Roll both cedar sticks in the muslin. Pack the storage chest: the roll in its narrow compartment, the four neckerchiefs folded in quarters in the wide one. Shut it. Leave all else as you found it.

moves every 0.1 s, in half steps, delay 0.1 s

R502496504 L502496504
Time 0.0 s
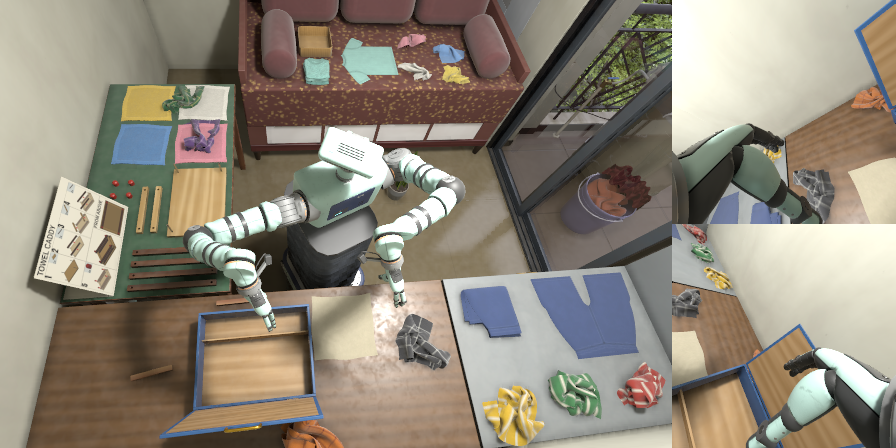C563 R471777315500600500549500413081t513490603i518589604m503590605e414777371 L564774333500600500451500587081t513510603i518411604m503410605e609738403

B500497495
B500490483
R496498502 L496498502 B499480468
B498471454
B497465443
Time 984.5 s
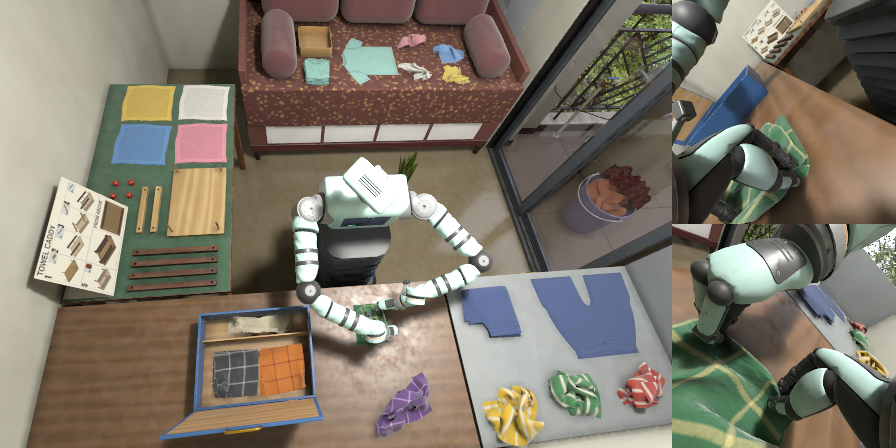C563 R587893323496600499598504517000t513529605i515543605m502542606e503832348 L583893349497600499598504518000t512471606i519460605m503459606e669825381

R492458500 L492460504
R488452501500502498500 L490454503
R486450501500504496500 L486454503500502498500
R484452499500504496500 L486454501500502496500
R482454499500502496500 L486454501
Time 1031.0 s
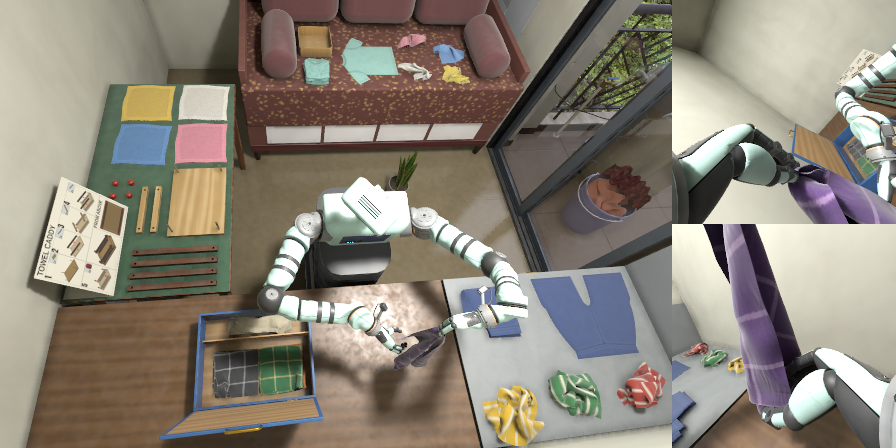C563 R586831307578559521526500403033t513516605i517562605m504561605e473803332 L598764300455586476584550520000t512466606i521460605m504458606e660786362

hold
Rt500504500i500498500m500497500
Rt500506500i500496500m500495500
R500498502t500506500m500495500
Rt500505500i500496500m500495500
Rt500505500i500496500m500495500
Rt500504500i500496500m500495500
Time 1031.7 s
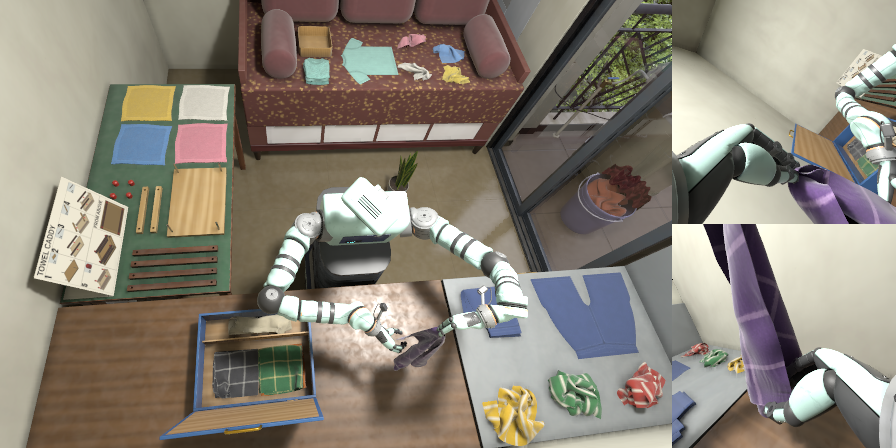C563 R586831307578559521526500403022t513523605i517558605m504556605e473803332 L598764300455586476584550520000t512466606i521460605m504458606e660786362

Rt500505500i500496500m500495500
Rt500505500i500496500m500495500
Rt500505500i500496500m500495500
Rt500505500i500496500m500495500
Rt500505500i500496500m500495500
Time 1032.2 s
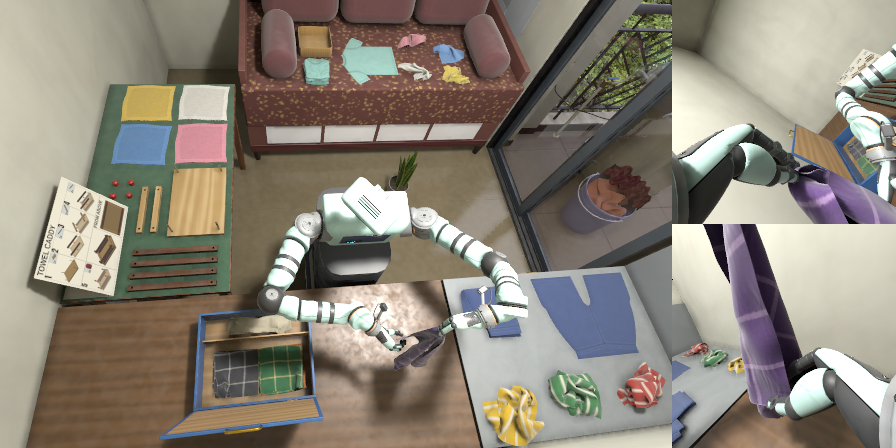C563 R586831307578559521526500403008t513530605i517552605m504548605e473803332 L598764300455586476584550520000t512466606i521460605m504458606e660786362

Rt500505500i500496500m500495500
Rt500505500i500495500
Rt499506500i500495500m500494500
Rt499506499i500495500
Ri500494499
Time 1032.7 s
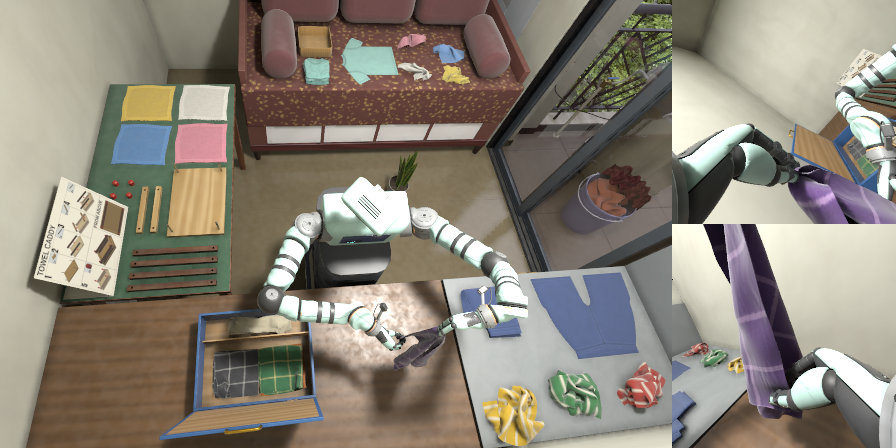C563 R586831307578559521526500403000t513534606i517546606m504543606e473803332 L598764300455586476584550520000t512466606i521460605m504458606e660786362

R500496500t500504498i500493498
Rt500507498i500497499m500496498
Rt500515496i499494498m500495497
R498498502t501521493i499491496m501493496
Rt502524491i499488495m501492495
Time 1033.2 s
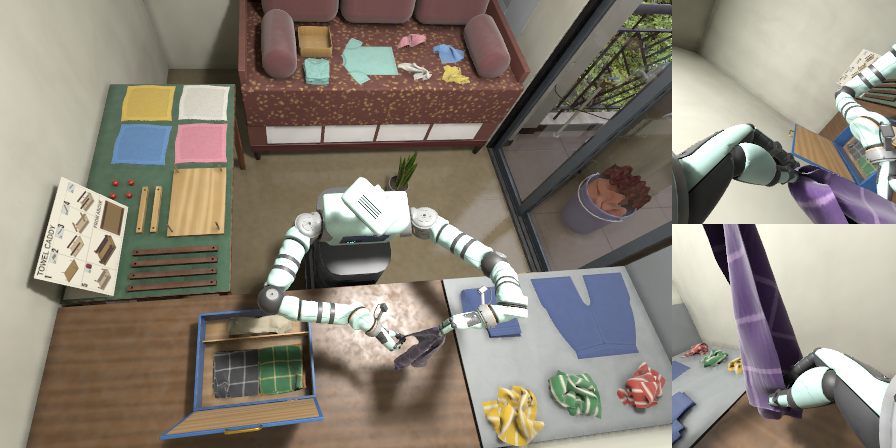C563 R586831307578559521526500403000t513534606i518544606m503541607e473803332 L598764300455586476584550520000t512466606i521460605m504458606e660786362

hold
R500496502
hold
hold
hold
R486490501498502504500 L508506504504496502500
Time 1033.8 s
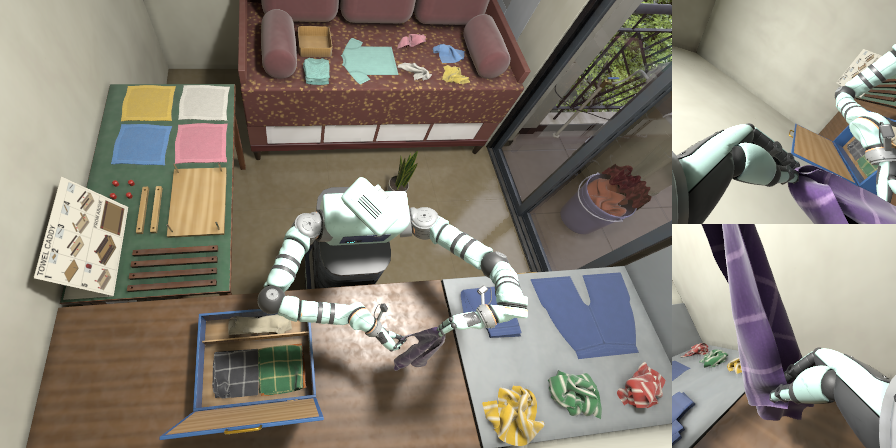C563 R586830307578559521526500403000t514538605i520544606m503539605e473803332 L598764300455586476584550520000t512466606i521460605m504458606e660786362

R472482500494504508500 L518516507510492505500e514526499
R462474502489506513500 L528524510516488509500e522542499
R452468501487508519500 L536532510519486511500e528548508
R450462499485510521500 L538536510521484511500e528546510
R452460499485510519500 L532536510523484511500e529538520
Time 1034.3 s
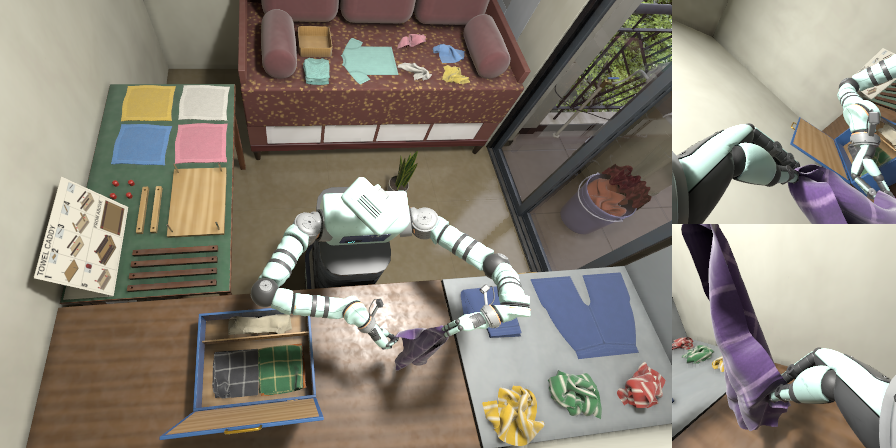C563 R575824306570571509520493402000t514538605i520544606m503538605e466792337 L606772302450585483576553538000t512466606i521460605m504458606e668796365

R458456500487508519500 L528536510523484513500
R460454500487510521500 L524534509521484513500e527530523
R462454500487510521500 L522534509521484511500e521534517
R462454498485510519500 L522534509521484511500
R462454498485510519500 L520534509521484511500
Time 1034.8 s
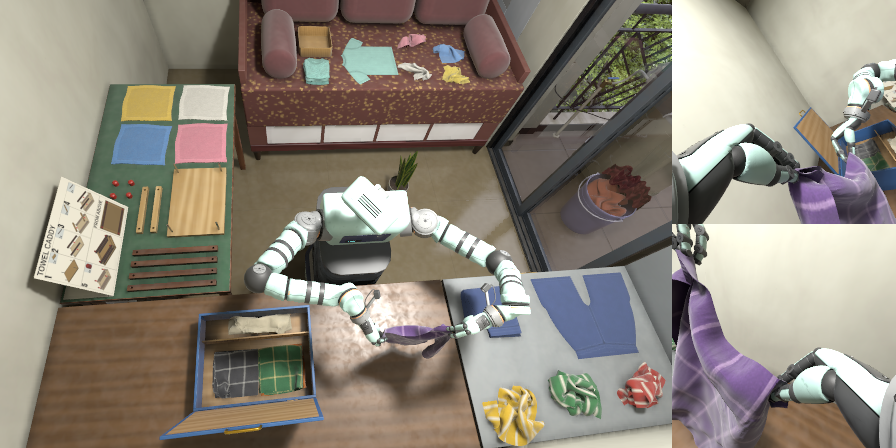C563 R565814304557582495514485402000t514538605i520544606m503538605e463783343 L612781304443582491564551558000t512466606i521460605m504458606e675803371

R464452500487510521500 L518534509521486511500
R466450502487510521500 L512532509523486513500
R470448500485508519500 L502530508523484513500
R474446499485508519500 L492528508521484511500
R478446501487510521500 L484526505521484511500
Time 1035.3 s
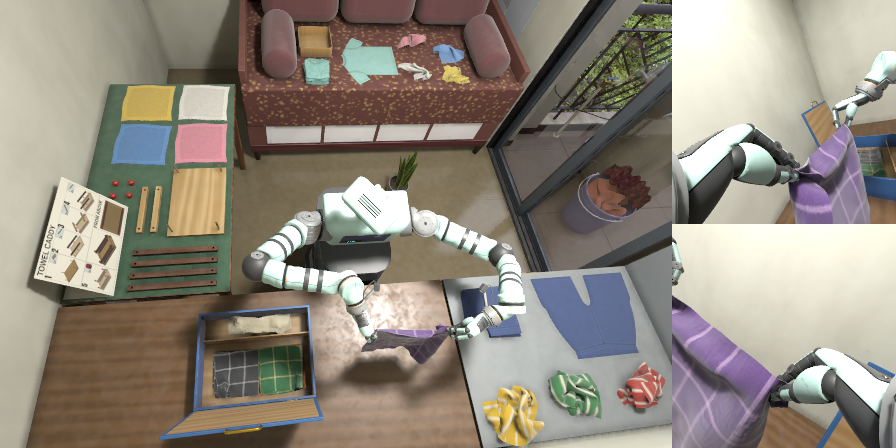C563 R555800303538590477509472404000t514538605i520545606m503537604e462772351 L614792306433574499546542578000t512466606i521460605m504458606e681807381

R480444501487510521500 L482526505521484511500
R480444501485510519500m501495498 L480526507521484511500
R480444501485510519500 L478526507521484511500
R480446501485510519500 L476526505521484513500
R482448501487510517500 L468524502519484511500
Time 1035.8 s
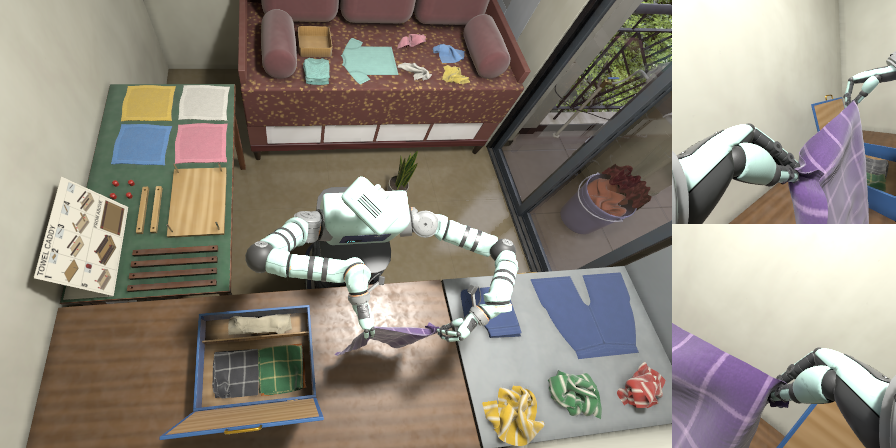C563 R549785302518591463507461408000t514538605i520545606m503537605e466764355 L609799307425566503528529592000t512466606i521460605m504459606e683807385

R488450501489508515500 L458524502518486509500
R492452502489508513500 L446522501514488509500
R494456502489506513500 L438520499514490509500
R494458504491506514500 L436520497514490507500
R494456504491506512500 L434520496512490507500
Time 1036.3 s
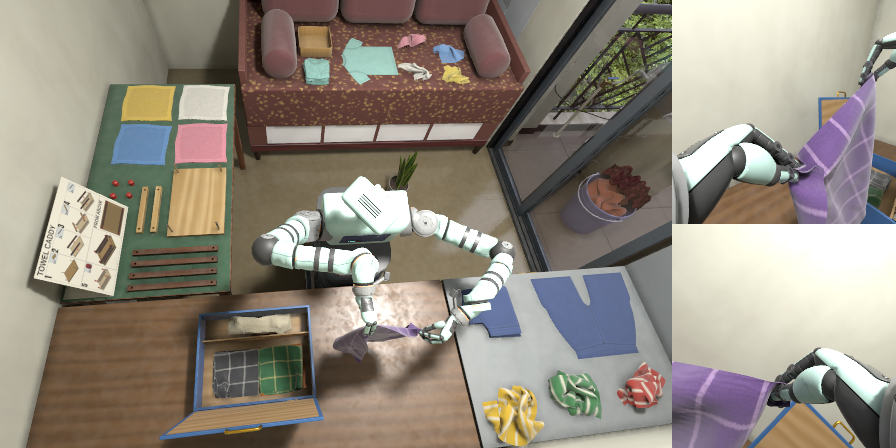C563 R546774302504589454506454411000t514539605i520545606m503537605e470759357 L596806307420559503517517597000t512466606i521460605m504459606e682806382

R496456504489506511500 L434518498512490507500
R498456504489506511500 L434518498514490507500
R496458502491506512500 L434520498514490509500e472494458
R496458502491506512500e519484511 L436520498512490507500
R496464504491504510500 L446516499510490507500
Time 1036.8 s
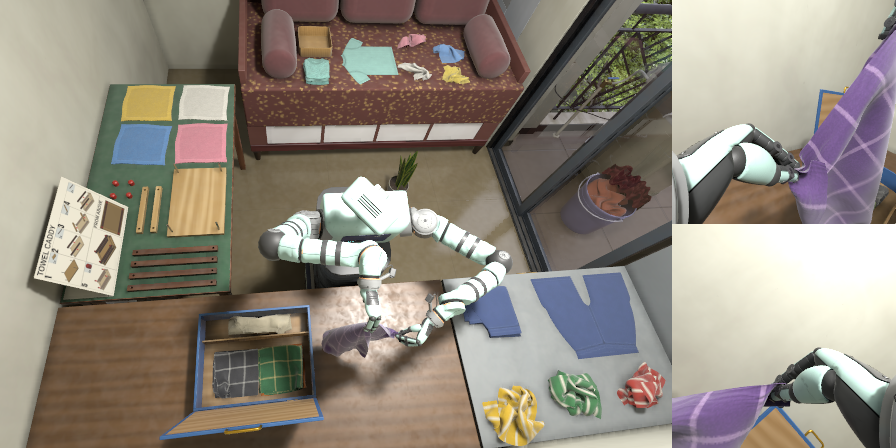C563 R545762302491585447507448415000t514539605i520545606m503537605e475754360 L577812305415553503507505600000t512466606i521460605m504459606e675804372

R498470506494504508500 L458512500508492504500
R498478504496504506500 L470508500506494502500
R498484502496502504500e507504490 L480504501504496502500
L490502501
hold
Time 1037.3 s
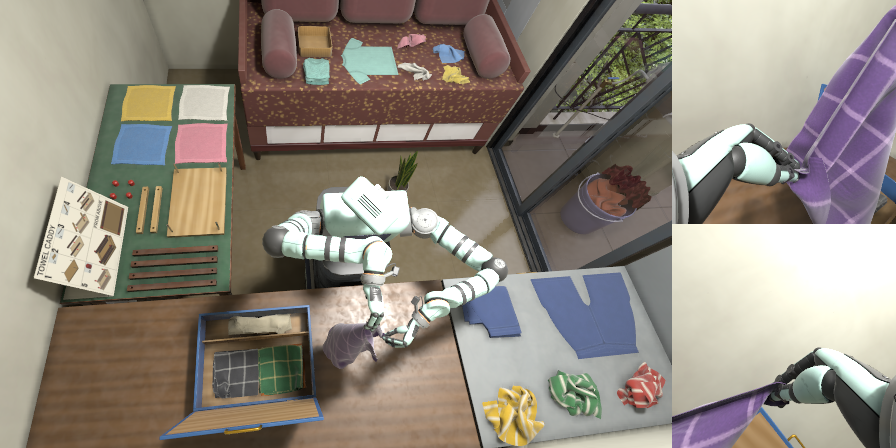C563 R545757302485581444508444417000t514539605i520545606m503537605e478752362 L568815305413550501501500600000t512466606i521460605m504459606e670805365

hold
L500498504
hold
L498500502t502484494i496508497m500505497
L498502502t501500498i498496500m499492499
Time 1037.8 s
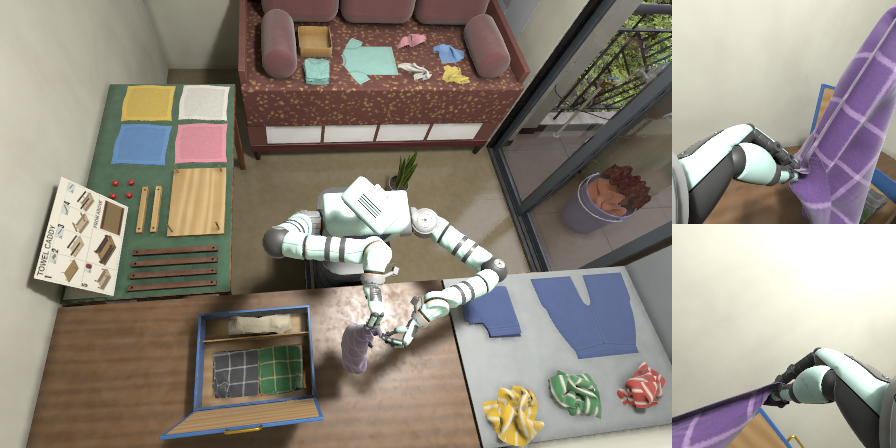C563 R545757302485581443508444418000t514539605i520545606m503537605e478752361 L568815305413550501501500600000t512466606i520459605m504458607e670805364

L498502502t501517499i498480501m500480499
L496502502t501521499i499477500m500479499
L496500502t501520499
L498500502t500510499i499490499m500492499
L498500502t500504500m500496500
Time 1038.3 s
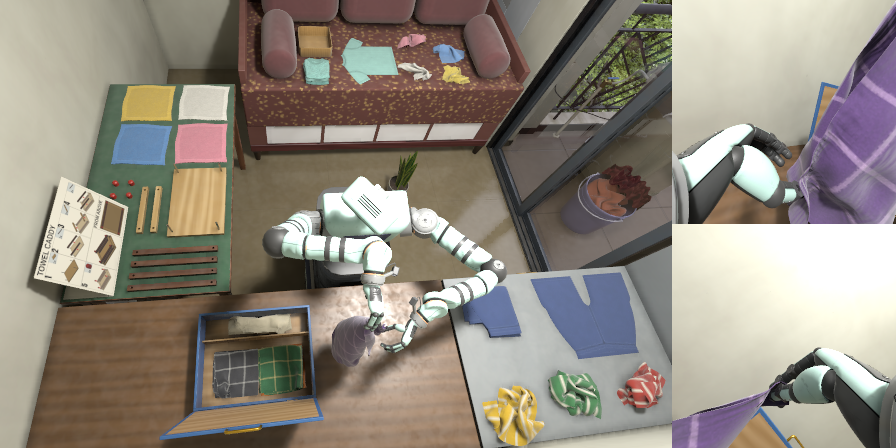C563 R545756302485581444508444417000t514539605i520545606m503537605e478752361 L567816305413550501501500600036t513485604i519437606m503437605e669805364

hold
hold
hold
hold
L512494505
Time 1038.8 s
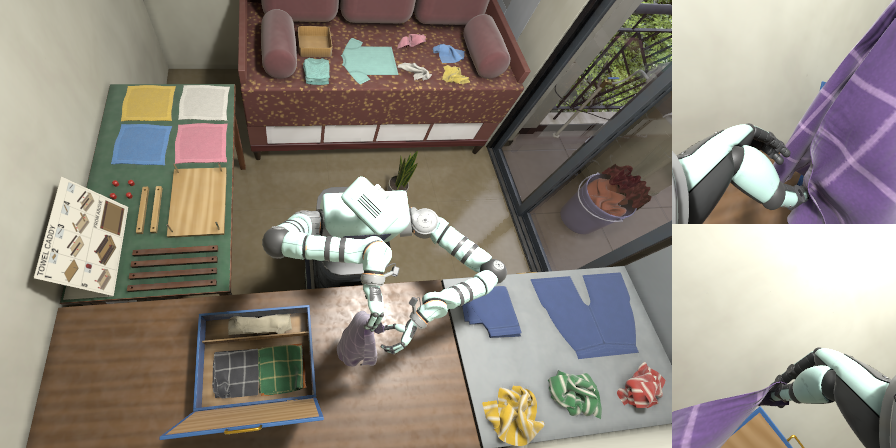C563 R545756302485581444508444417000t514539605i520545606m503537605e478752361 L567816304413550501501500600041t513488605i518434605m503434605e669806364

L526494507
L540494510
L551498511500500502500
L555508511500500508500
L554518509501502514500
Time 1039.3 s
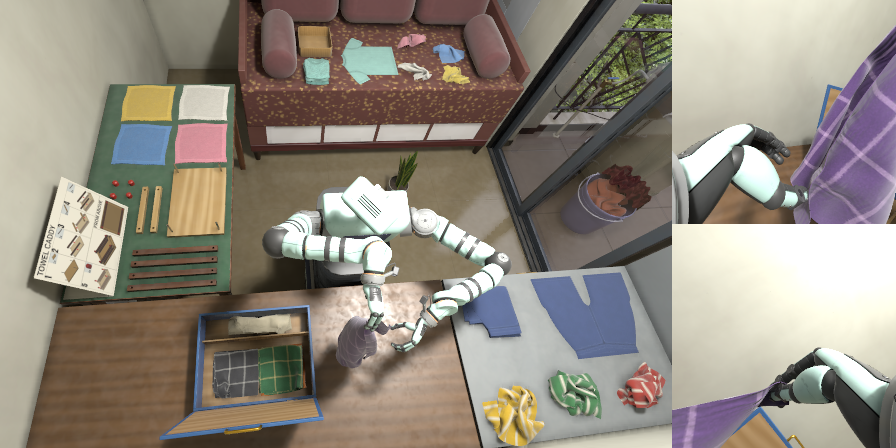C563 R545756302485581444508444417000t514539605i520545606m503537605e478752361 L579817306412548501501500600041t513487605i518434605m503434605e677806374

L550526509501504518500
L550532509501502518500
L550532509501502518500
L546532509501504518500
L538526508499502516500
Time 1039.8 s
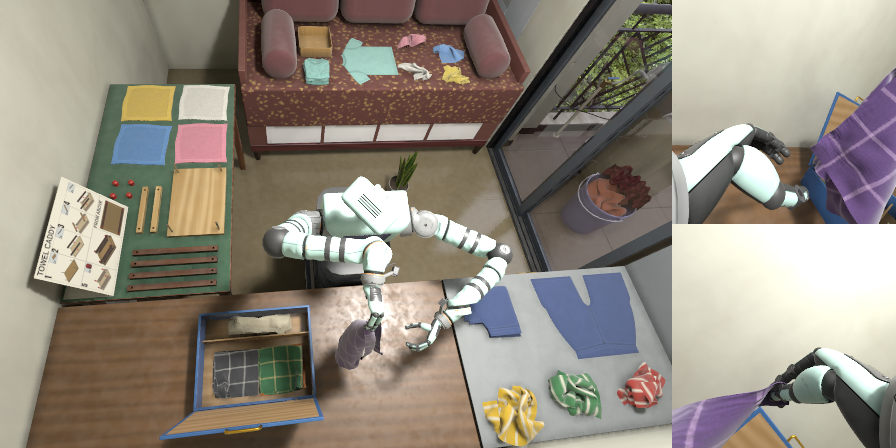C563 R545756302485581444508444417000t514539605i520545606m503537605e478752361 L593825308405532504504499600041t513487605i518434605m503434605e684816386

L530520508499502512500
L520514505500502508500
L512508503500502506500
L504502502
hold
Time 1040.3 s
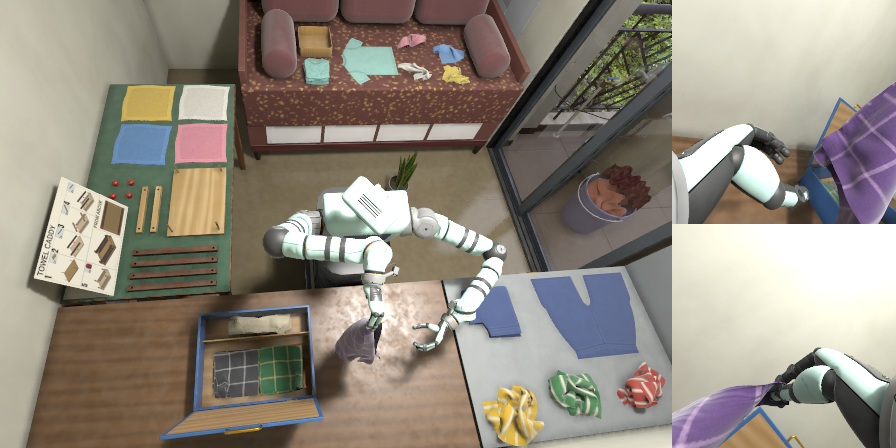C563 R545756302485581444508444417000t514539605i520545606m503537605e478752361 L599829309403525505505500600041t513487605i518434605m503434605e685825390

hold
L498496504
hold
hold
hold
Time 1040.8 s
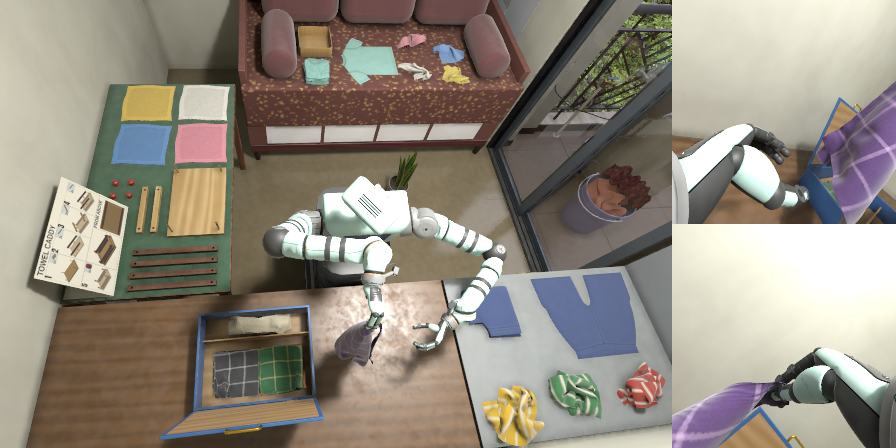C563 R545756302485581444508444417000t514539605i520545606m503537605e478752361 L599829309403524505505500600041t513487605i518434605m503434605e685825390

hold
hold
hold
hold
hold
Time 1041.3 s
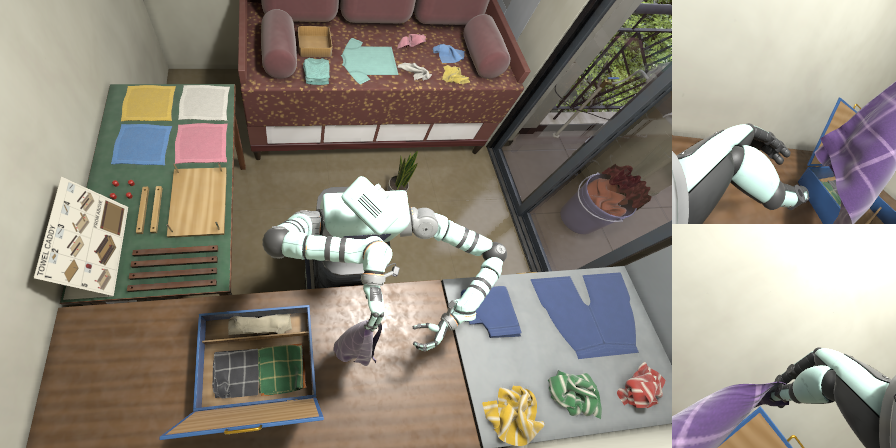C563 R545756302485581444508444417000t514539605i520545606m503537605e478752361 L599829309403524505505500600041t513487605i518434605m503434605e685825390

hold
hold
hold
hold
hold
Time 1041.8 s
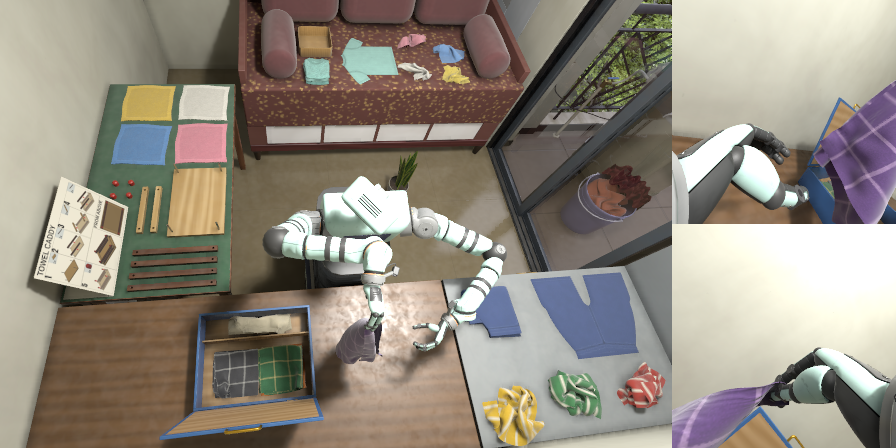C563 R545756302485581444508444417000t514539605i520545606m503537605e478752361 L599829309403524505505500600041t513487605i518434605m503434605e685825390

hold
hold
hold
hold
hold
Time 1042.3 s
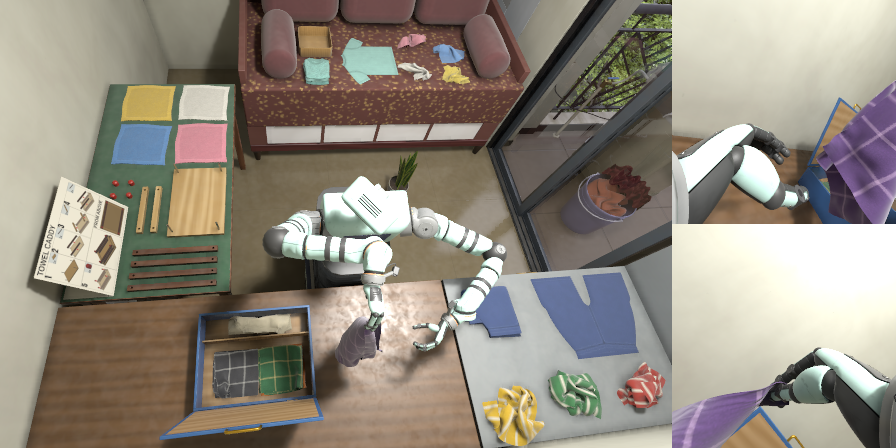C563 R545756302485581444508444417000t514539605i520545606m503537605e478752361 L599829309403524505505500600041t513487605i518434605m503434605e685825390

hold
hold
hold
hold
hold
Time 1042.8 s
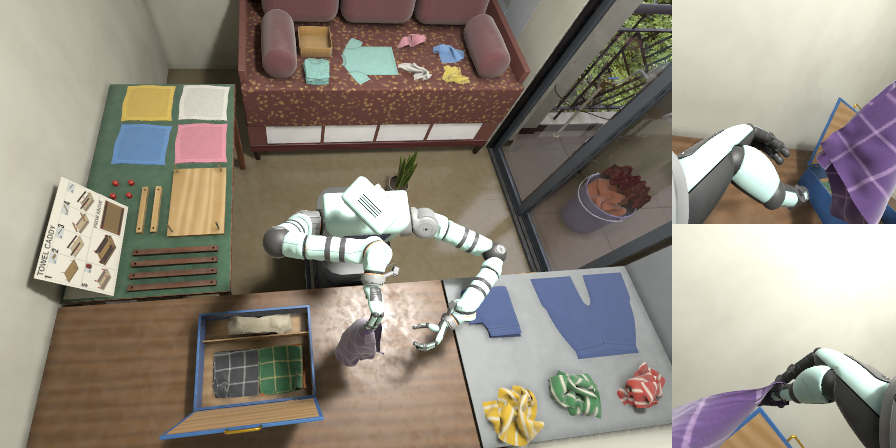C563 R545756302485581444508444417000t514539605i520545606m503537605e478752361 L599829309403524505505500600041t513487605i518434605m503434605e685825390

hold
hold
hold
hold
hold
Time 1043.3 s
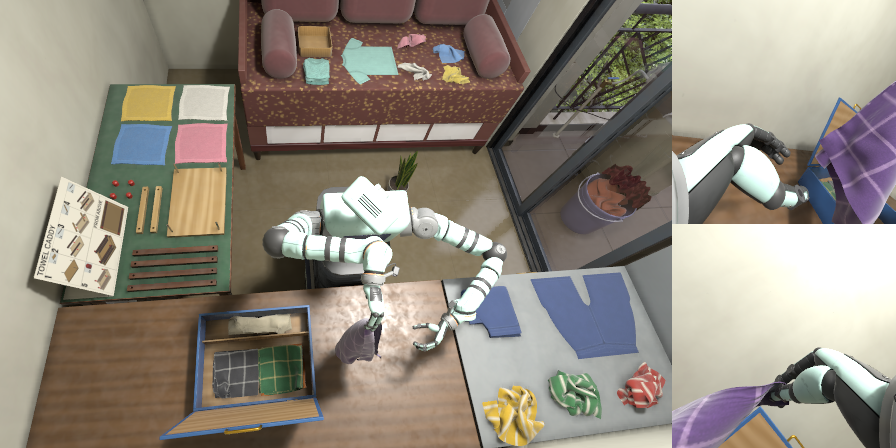C563 R545756302485581444508444417000t514539605i520545606m503537605e478752361 L599829309403524505505500600041t513487605i518434605m503434605e685825390

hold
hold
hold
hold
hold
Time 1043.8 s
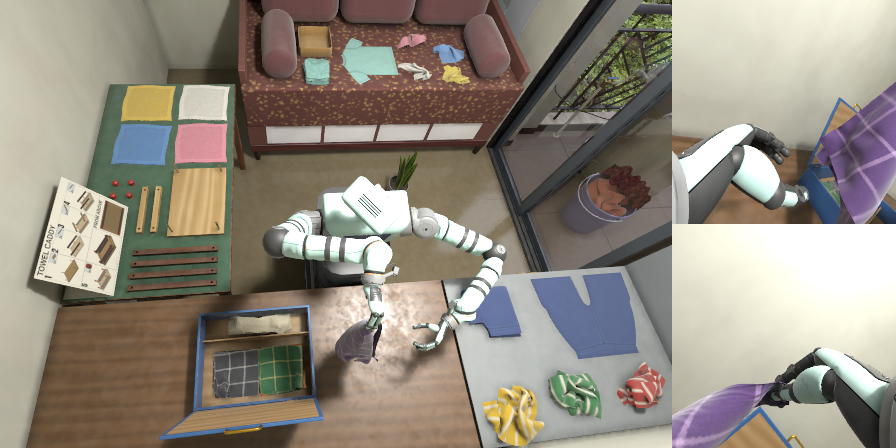C563 R545756302485581444508444417000t514539605i520545606m503537605e478752361 L599829309403524505505500600041t513487605i518434605m503434605e685825390

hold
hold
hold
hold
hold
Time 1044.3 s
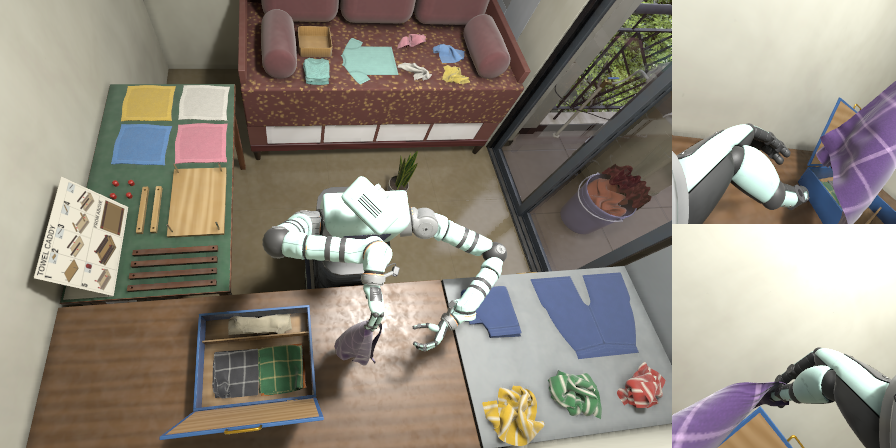C563 R545756302485581444508444417000t514539605i520545606m503537605e478752361 L599829309403524505505500600041t513487605i518434605m503434605e685825390

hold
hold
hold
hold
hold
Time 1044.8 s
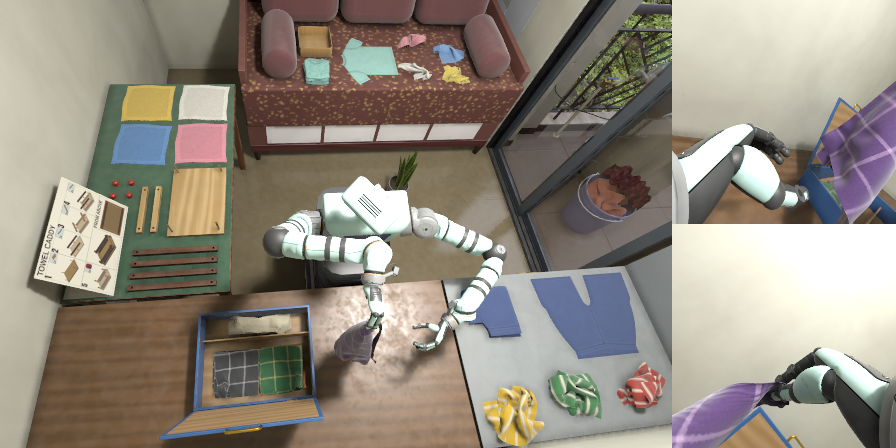C563 R545756302485581444508444417000t514539605i520545606m503537605e478752361 L599829309403524505505500600041t513487605i518434605m503434605e685825390

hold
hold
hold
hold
R498496502500496500500 L496496502
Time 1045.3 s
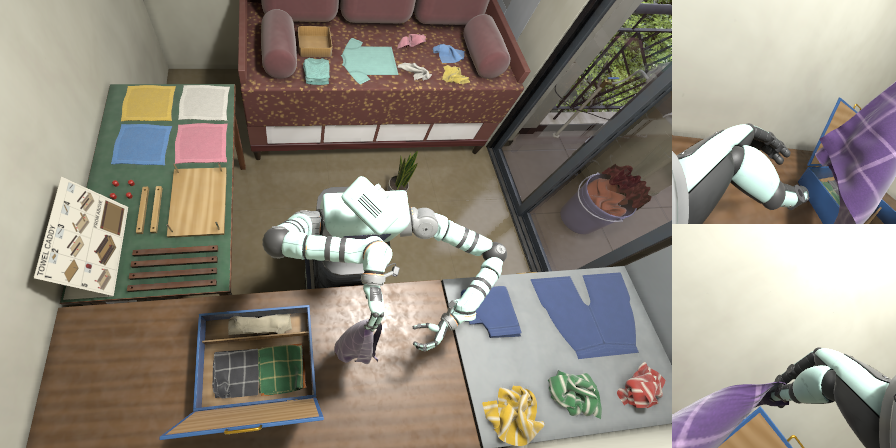C563 R545756302485581444508444417000t514539605i520545606m503537605e478752361 L599829309403524505505500600041t513487605i518434605m503434605e685825390

R496496502500490500500 L494496502
R494498502500484500500 L492494504
R494498502500482500500 L492492504500502502500
R496496504500480500500 L492492504
R496496502500478498500 L492492504
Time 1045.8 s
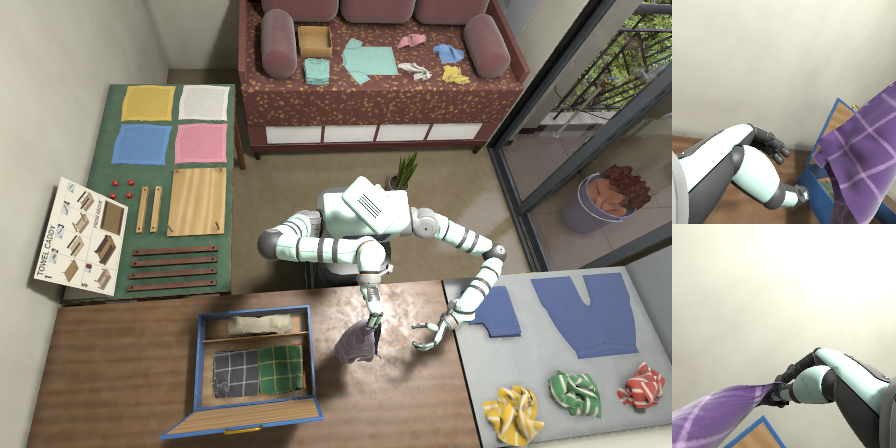C563 R545756302491581442518444419000t514539605i520545606m503537605e474755360 L598828309403524506506500600041t513487605i518434605m503434605e685825389

R496498502500478498500 L492492504
R496498502500480500500 L492492504500502500500
R496496502500480500500 L492492504
R496496502500478500500 L492492504
R496498502500478500500 L492494504500502500500
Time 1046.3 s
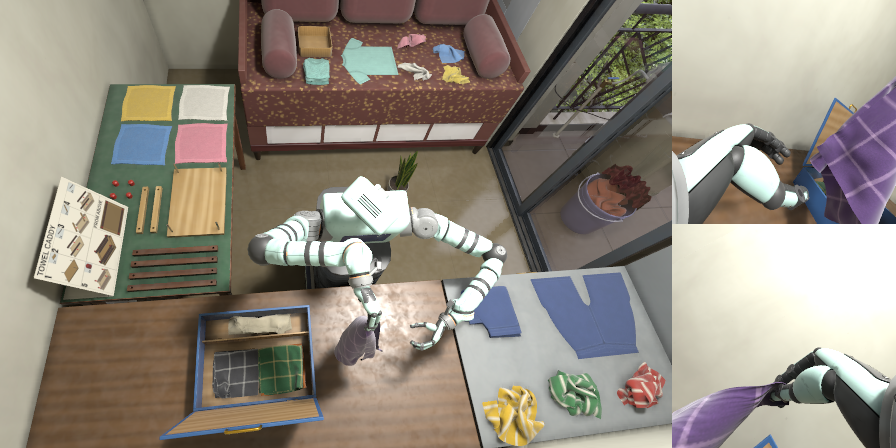C563 R545756301503581442534444424000t514539605i520545606m503538605e467760358 L596827310403523507507499600041t513487605i518434605m503434605e685825388

R496498502500478498500 L490494503
R496496502500480498500 L492492504
R496498502500480500500 L492492504
R498498502500478500500 L492492504500502502500
R498498502500478500500 L492492504
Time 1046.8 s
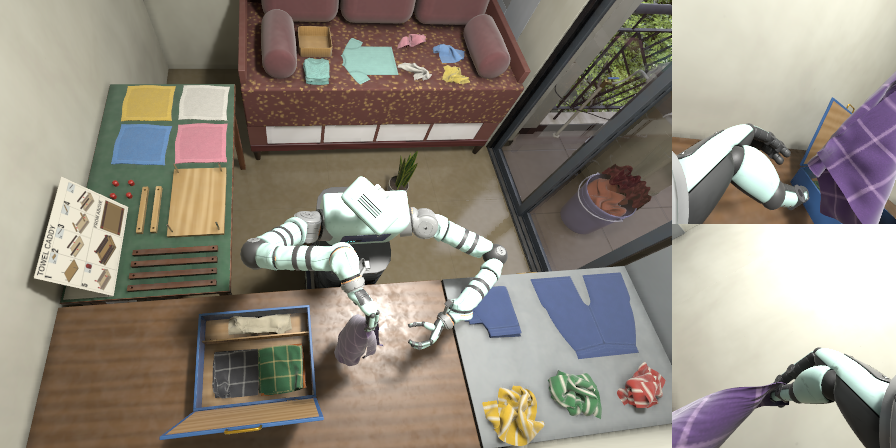C563 R544756301515581444549444433000t514539605i520545606m503538605e461765357 L594826310403523508508499600041t513487605i518434605m503434605e684824387

R496496500500480500500 L494492504
R496496502500480498500 L494492504500502500500
R498498502500478498500 L492494504
R498498502500478500500 L492492504
R496496500500478500500 L492492504
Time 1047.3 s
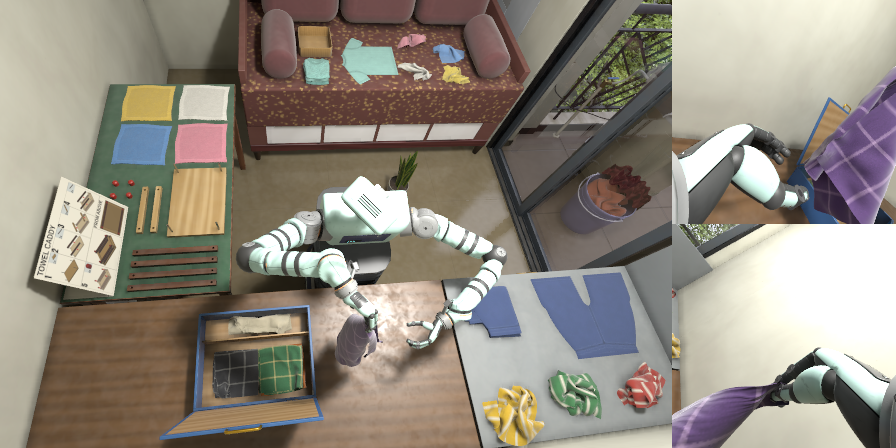C563 R545756301528581448562444445000t514539605i520544606m503538606e457771355 L592824311403522509509499600041t513487605i518434605m503434605e684823386

R496498500500480500500 L492492504500502500500
R498498502500480500500 L492492504
R498496502500478500500 L494492504500502502500
R498498500500478500500 L494494504
R498498500500478498500 L492494504
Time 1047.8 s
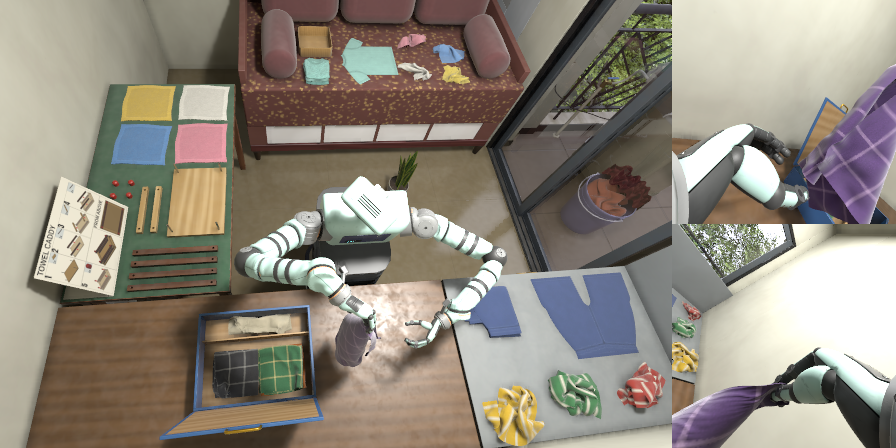C563 R544756301536581454571444458000t514539605i520544606m503539606e456775353 L590823311403522511511499599041t513487605i518434605m503434605e683823385

R498496502500480498500 L492492504500502500500
R498496502500480500500 L492492504
R498498500500478500500 L492492504
R498498500500478500500 L494492504
R498498500500480500500 L494492504498502500500
